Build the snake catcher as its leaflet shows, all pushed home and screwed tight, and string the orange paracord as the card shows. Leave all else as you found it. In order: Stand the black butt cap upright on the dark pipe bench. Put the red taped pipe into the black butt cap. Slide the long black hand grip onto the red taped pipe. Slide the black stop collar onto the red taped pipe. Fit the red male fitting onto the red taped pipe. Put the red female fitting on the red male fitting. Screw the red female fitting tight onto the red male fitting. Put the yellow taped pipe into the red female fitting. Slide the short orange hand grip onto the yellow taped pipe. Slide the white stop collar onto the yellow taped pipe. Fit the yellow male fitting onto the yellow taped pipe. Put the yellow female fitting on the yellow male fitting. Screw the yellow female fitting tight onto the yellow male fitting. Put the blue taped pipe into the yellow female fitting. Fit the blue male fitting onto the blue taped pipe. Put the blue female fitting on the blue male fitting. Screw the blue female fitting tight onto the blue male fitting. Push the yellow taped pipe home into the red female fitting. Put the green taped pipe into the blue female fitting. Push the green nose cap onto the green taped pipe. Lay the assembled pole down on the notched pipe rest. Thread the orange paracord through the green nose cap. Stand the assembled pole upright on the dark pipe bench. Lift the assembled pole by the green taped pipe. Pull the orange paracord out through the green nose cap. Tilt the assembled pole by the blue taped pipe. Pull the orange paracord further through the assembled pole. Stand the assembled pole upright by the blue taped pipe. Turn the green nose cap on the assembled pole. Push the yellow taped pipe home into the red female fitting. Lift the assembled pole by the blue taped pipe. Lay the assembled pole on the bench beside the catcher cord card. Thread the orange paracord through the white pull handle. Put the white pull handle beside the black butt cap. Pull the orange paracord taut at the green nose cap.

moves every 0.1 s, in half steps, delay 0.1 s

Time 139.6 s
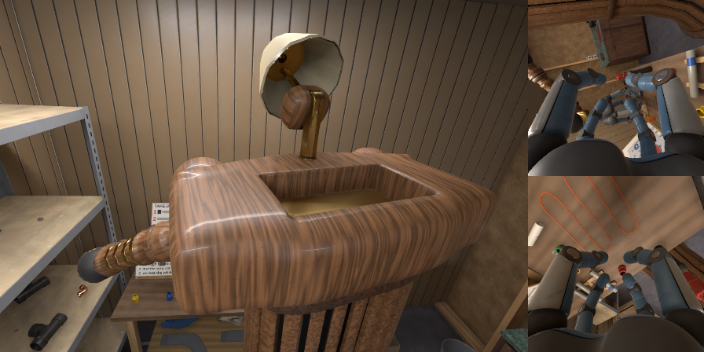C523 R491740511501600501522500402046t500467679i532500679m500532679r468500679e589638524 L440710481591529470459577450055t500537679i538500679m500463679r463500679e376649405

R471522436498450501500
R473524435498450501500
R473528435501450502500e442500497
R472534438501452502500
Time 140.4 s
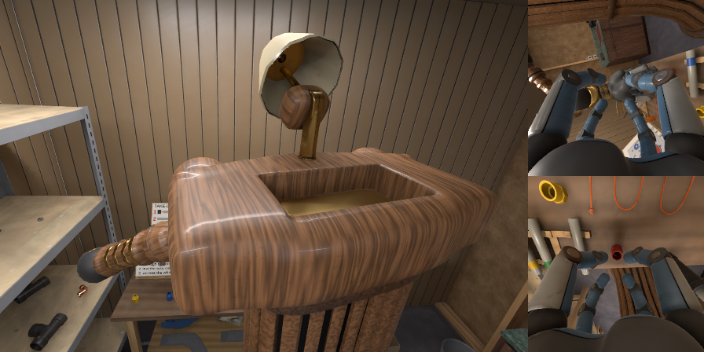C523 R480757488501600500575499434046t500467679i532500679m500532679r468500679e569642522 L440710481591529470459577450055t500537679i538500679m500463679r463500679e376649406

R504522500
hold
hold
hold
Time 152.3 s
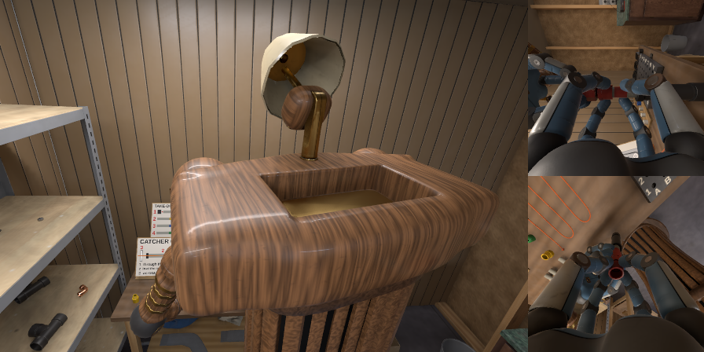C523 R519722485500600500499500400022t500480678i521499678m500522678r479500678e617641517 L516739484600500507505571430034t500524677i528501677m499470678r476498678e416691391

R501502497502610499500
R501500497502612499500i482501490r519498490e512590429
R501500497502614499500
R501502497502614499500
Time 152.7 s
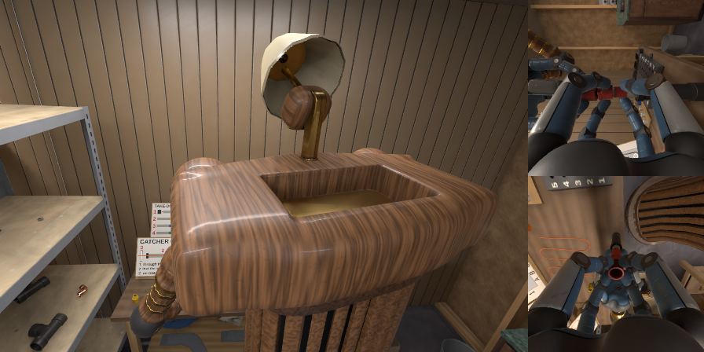C523 R519722484500600500417500445022t500480678i521500678m500522678r479500678e621664499 L516739484600500507505571430034t500524677i528501677m499470678r476498678e416691391

R500502496502612499500 Li491497496r514507493
R500500496502612499500
R501500497502612499500
R501502497502608499500
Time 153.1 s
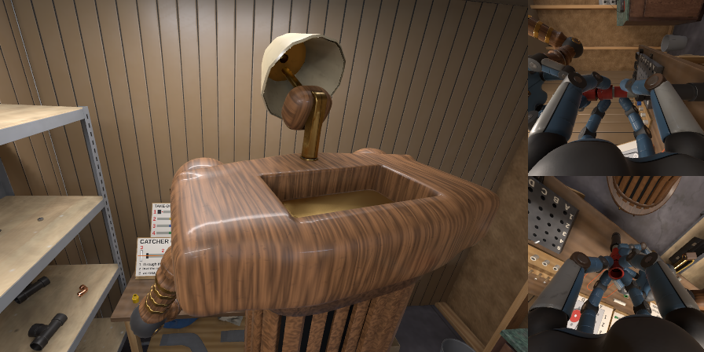C523 R519722484500600500404500528022t500480678i521500678m500522678r479500678e618682479 L516739484600500507505571430034t500524677i528501677m499470678r476498678e416691392

R500502496502598499500e477542443
R498500496502592499500e488514483 Lr514508493
R499502498502592499500e495500502
R500502500500592500500e497498503
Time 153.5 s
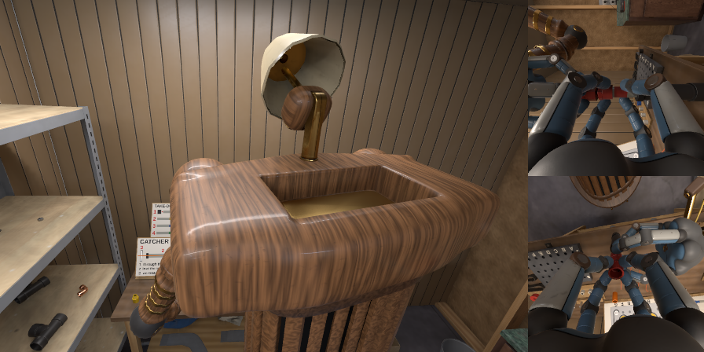C523 R519722484500600500441500581022t500480678i521500678m500522678r479500678e616687471 L516739484600500507505571430034t500524677i528501677m499471678r476499678e416691392

R501500497500594500500e499498503
R501500497500594500500e499498503
R501502497500594500500e499498503
R499502498501594502500e499500503 Lt499493496i491496496m503511495r515509492
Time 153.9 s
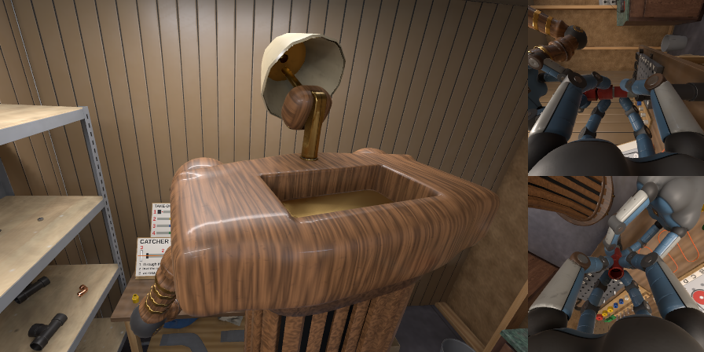C523 R519722484501600500510500599022t500480678i521500678m500522678r479500678e615687471 L516739484600500507505571430034t500524677i528501677m499471678r476499678e416690392

R499500498503594501500e499500503
R500500500500594500500e499498503
R500502500500594500500e499498503
R502502499501594502500e500498500
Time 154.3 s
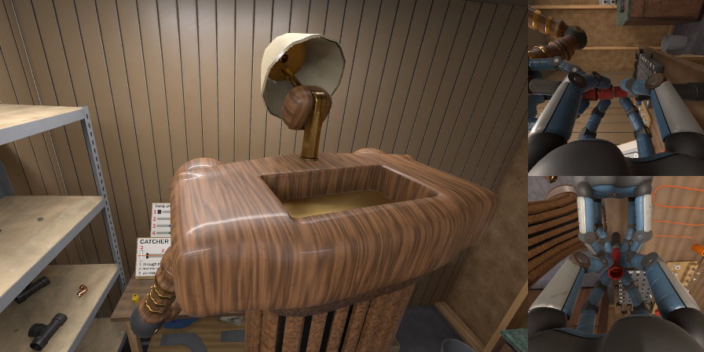C523 R518722484501600500574500567022t500480678i521500678m500522678r479500678e615687472 L516739484600500507505571430034t500524677i528501677m499471678r476499678e416691392

R501502497503594501500e501500502
R502502499501586502500e499504494
R500504500501552502500
R500504500500518500500e500502496
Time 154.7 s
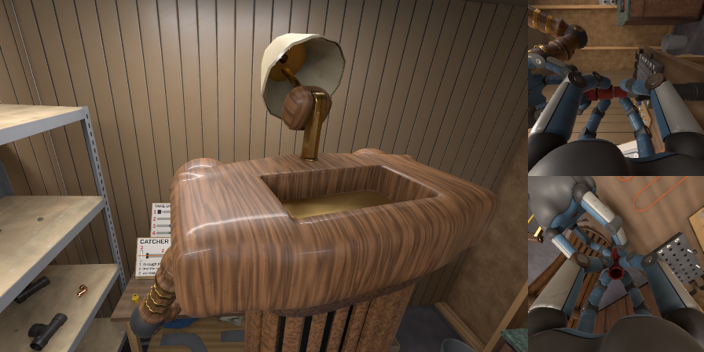C523 R518722484500600500600500508022t500480678i521500678m500522678r479500678e615688471 L516739484600500507505571430034t500524677i528501677m499471678r476499678e416691391

hold
hold
R502500499500500500500
Lt499492497i491495497m504511495
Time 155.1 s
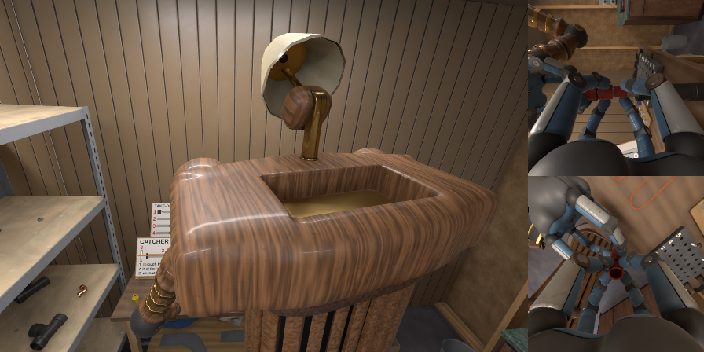C523 R518722484500600500600500504022t500480678i521500678m500522678r479500678e615688470 L516739484600500507505571430034t500524677i528501677m499471678r476499678e417691392

Rm498481490r520499489 Lt499492497
R501500497 Lt499493497i491495496
R501498497500500500500 Lt499493497
Lt499493496
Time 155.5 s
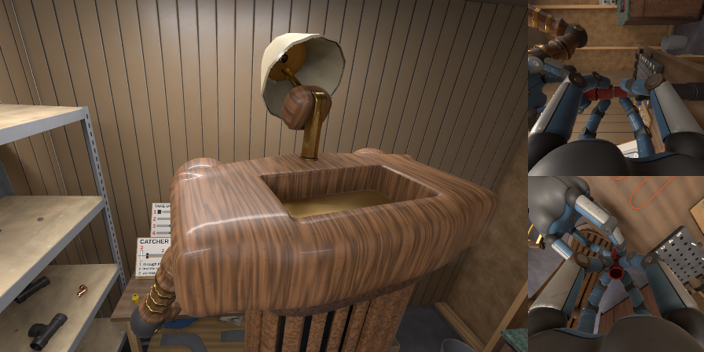C523 R519722484500600500600500503022t500480678i521500678m499522678r479500678e615688470 L516739484600500507505571430034t500524678i528501678m499471678r476499678e416691392

Lt499493496
Lt499493496
Ri483500491m499482490r519500490 Lt499492496
R501502497500498500500t500506497i492500496m500491496r509500496 Lt499492496
R501504497500496500500t500499500i500500501m500500501r501500500 Lt499492496
R499502498502466499500i501500500m500501500r499500500 Lt499493497
R499502498502422499500t500498500i502500500m500502500r498500500e520450574 Lt499492496
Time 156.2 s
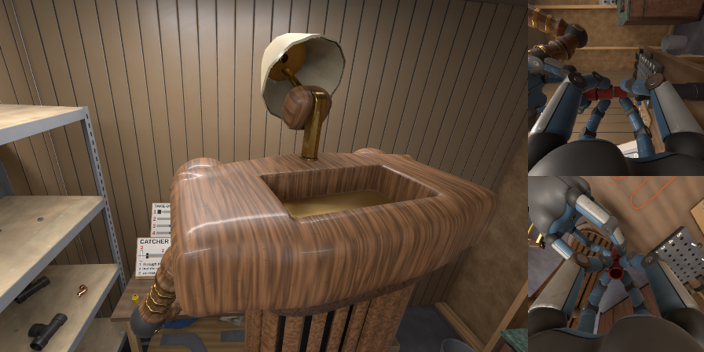C523 R519722484500600500600500504024t500479678i521500678m499522679r478500679e615688470 L516739484600500507505571430034t500524677i528501678m499471678r476499678e416691392

R502502499500396500500t500498500i502500499m500502499r498500499 Lt499492496m504511495
R502502499498386501500t500497499i503499499m501503499r497500499e522422599 Lt499492496
R504500498498384501500t500495500i505500500m501505500r495501500 Lt499493497
R503496497498386501500t500495500e509412590 Lt498493497
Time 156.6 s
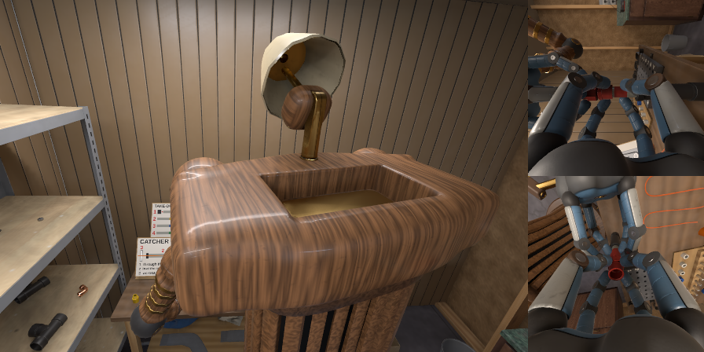C523 R518722484501600501573499569029t500476678i523500678m499525678r475499678e619675488 L516739484600500507505571430034t500524677i528501678m499471678r476499678e417691392

R501496497498386501500i504500501m500502501 Lt498493497
R501498497497384499500 Lt498492496
R502500499497386499500e490410570 Lt498492496
R502500499498390501500 Lt498492496
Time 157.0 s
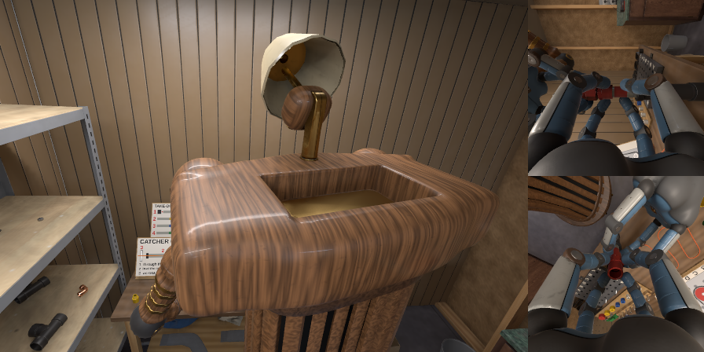C523 R519722484501600501493499600038t500472678i528500678m500529679r471500679e619656507 L516739484600500507505571430034t500524678i528501678m499471678r476499678e416691391

R502498499498392501500 Lt498492496m504511495
R501498497497392499500e473416553 Lt498492496
R501498497497392499500 Lt498492496
R499498498497392499500e467418543 Lt498492496
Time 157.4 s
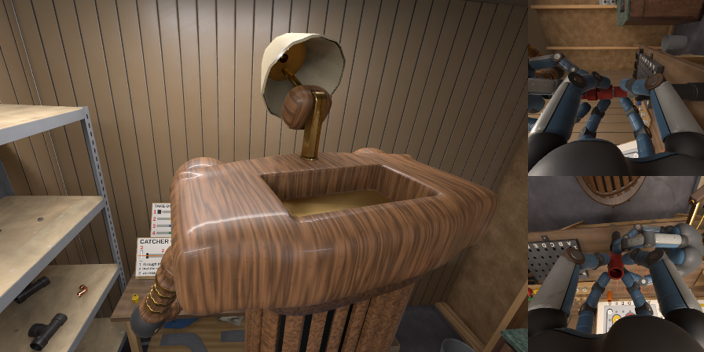C523 R519722484501600501421500561037t500472678i529500679m500528679r471500679e614637520 L516739484600500507505571430034t500524677i528501678m499471678r476499678e416690391

R501498497497394499500 Lt498492496r514509493
R501498497498394501500e462420532 Lt498492496
R501498497498392501500 Lt498492496
R502498499498392501500 Lt498492496
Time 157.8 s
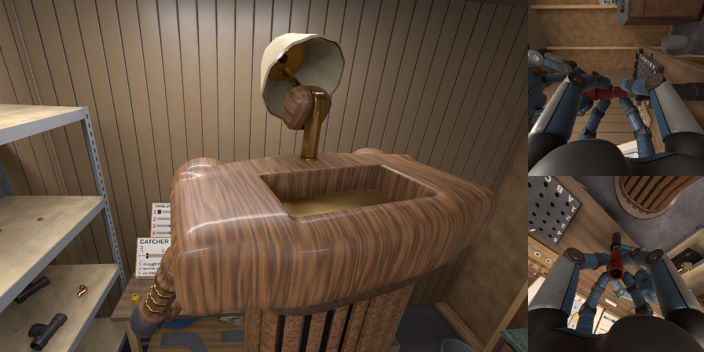C523 R519722484501600501402501483037t500471678i529500679m500528679r471500679e606619528 L516739484600500507505571430034t500524677i528501678m499471678r476499678e416691391

R502498499500394500500e450422520 Lt498492496
R501498497500394500500 Lt498492496
R501498497499392498500 Lt498492496
R502498499499392498500 Lt498492496
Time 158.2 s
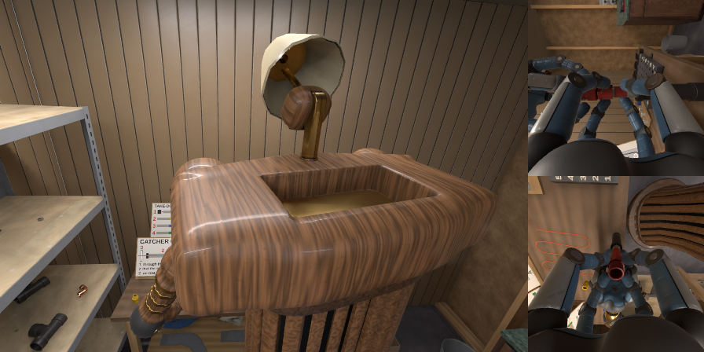C523 R519722484500600501456501410037t500471678i529500679m500528679r471500679e592599534 L516739484600500507505571430034t500524677i528501678m499471678r476499678e416691391

R500498500498392501500e444430503 Lt498492496
R501498497498392501500 Lt498492496
R501498497499394498500 Lt498492496
R501498497499394498500e431436492 Lt498492496
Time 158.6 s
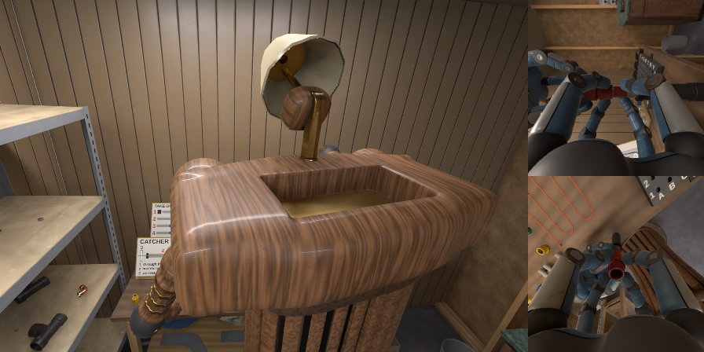C523 R519722484500600500528500404037t500471678i529500679m500528679r471500679e583587534 L516739484600500507505571430034t500524677i528501678m499471678r476499678e416691391

R502498499500392500500e428434486 Lt498492496
R502498499500390500500 Lt498492496
R503500497497390499500 Lt498492496
R501498497497394499500 Lt498492496
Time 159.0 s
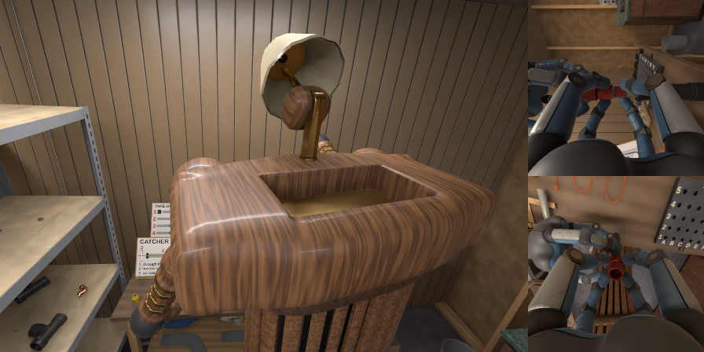C523 R519722484500600501590500456037t500471678i529500679m500528679r471500679e567573532 L516739484600500507505571430034t500524677i528501678m499471678r476499678e416691391

R502498499500402500500e458468484 Lt498492496
R502498499500420500500e489492496 Lt498492496
R504500498500458500500 Lt498492496
Lt498492496
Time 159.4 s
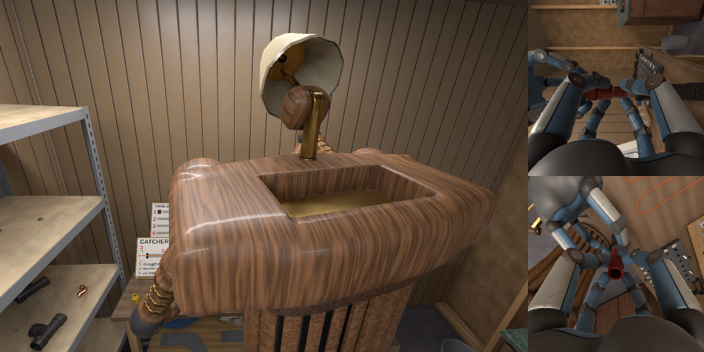C523 R518722484501600500595499532037t500471678i529500679m500528679r471500679e557566528 L516739484600500507505571430034t500524677i528501678m499471678r476499678e417690391

Lt498492496
Lt498492496
Rt500504500i496500500m500495500r504500500 Lt498492496
Rr505500500e511506504 Lt498492496
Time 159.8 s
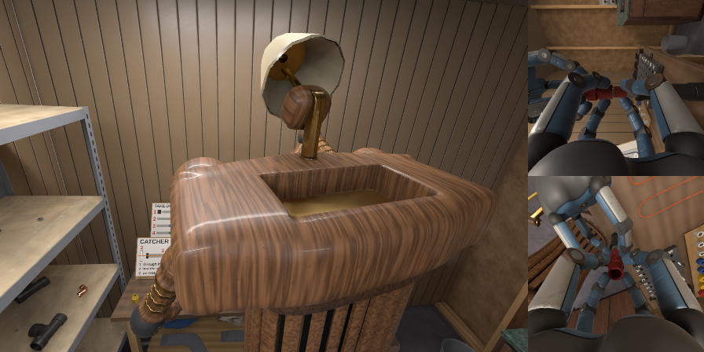C523 R519722484500600500594499533037t500471678i529500679m500528679r471500679e557567528 L516739484600500507505571430034t500524677i528501678m499471678r476499678e417690391

R504498498i495500500m500494500e518512505 Lt498492496
Rt500504501i495500500m500494500r505500500 Lt498492496
Rt500504501i495500500m500494500r505500500 Lt498492496
Rt500505500i495500500m500497499r505500500 Lt498492496
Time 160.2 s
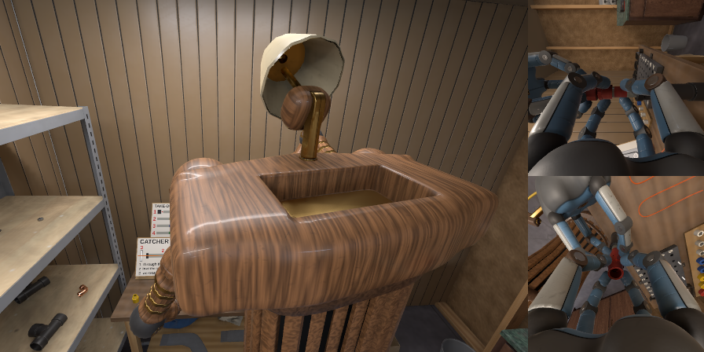C523 R519722484501600500595499533028t500476679i524500679m500523679r476500679e560568529 L516739484600500507505571430034t500524677i528501678m499471678r476499678e416691391

Rt500502499i498500499m500496498r503500499 Lt498492496
Rt500507495i490500494m500488493r510500494 Lt498492496
Rt500512493i483500490m500480489r518500490 Lt498492496
Rt500515492i479500488m500477487r521500488 Lt498492496
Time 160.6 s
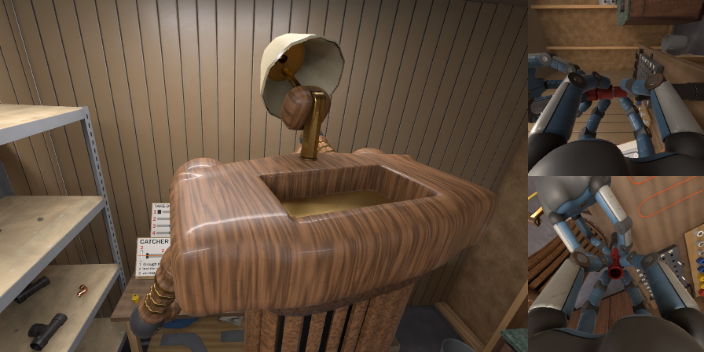C523 R519722484501600500594499533025t500477679i522500679m500522680r478500679e560568529 L516739484600500507505571430034t500524677i528501678m499471678r476499678e416691391

Ri481500489 Lt498492496
Re511506504 Lt498492496
Re516510506 Lt498492496
Lt498492496
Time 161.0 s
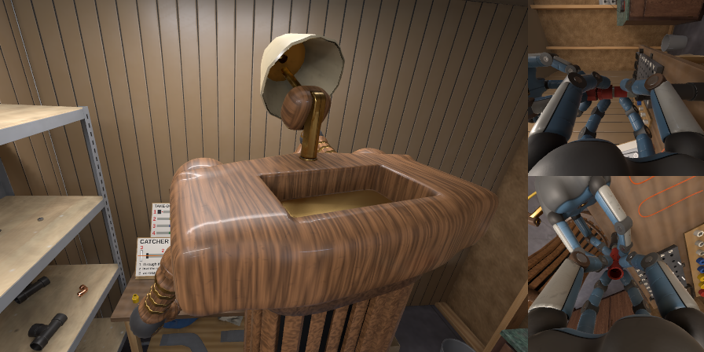C523 R519722484501600500594499533023t500478679i521500678m500520679r479501679e561569530 L516739484600500507505571430034t500524677i528501678m499471678r476499678e416691391

Lt498492496i491494496
Lt498492496
Lt498492496
R501498497500518500500 Lt498492496
R501500497500562500500 Lt498492496
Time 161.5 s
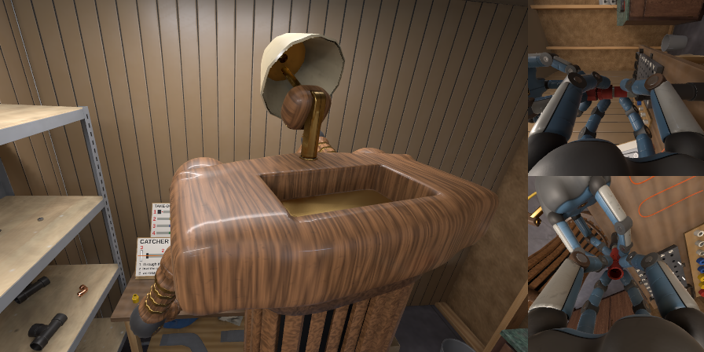C523 R519722484501600500594499533023t500478679i521500678m500520679r479501679e562570530 L516739484600500507505571430034t500524677i528501678m499471678r476499678e416690391

R501500497500598500500 Lt498492496
R504500498501610502500m500479488r520498488 Lt498492496
R504500498501610502500 Lt498492496
R501500497501608502500 Lt498492496
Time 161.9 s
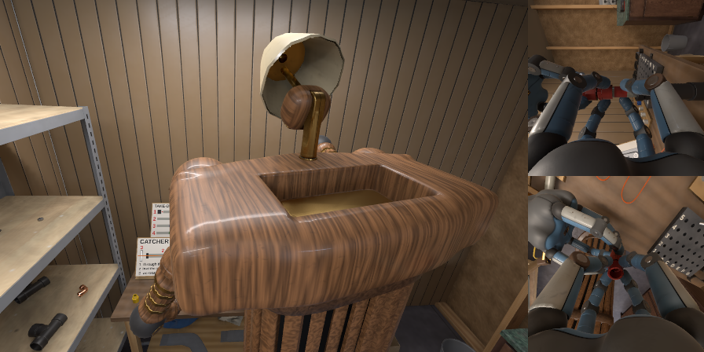C523 R519722484501600500595499470023t500478679i521500678m500520679r479501678e574580533 L516739484600500507505571430034t500524677i528501678m499470678r476499678e416690391

R501500497502606499500e558566503 Lt498492496i491495496
R499498498502606499500 Lt498492496
R499498498503608501500 Lt498492496m505510495
R499500498501608502500m499479488r519497489e555568491 Lt498493496
